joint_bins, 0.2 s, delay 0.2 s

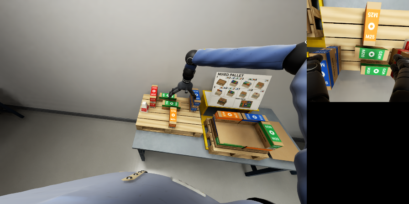R joints 93 26 -110 93 -71 1 64, 798 -102 304, 0 -1 -100, -5 100 -1, 152, tips 0 -107 167, 15 106 168, -15 106 168. Torso joints 900. Base. Camera 135 10 991, 63 13 -77, 20 -98 0

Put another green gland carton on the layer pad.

119 118 127 115 133 124 125 255 128 128 128 128 128 128 128 128 128 129 128 128 128
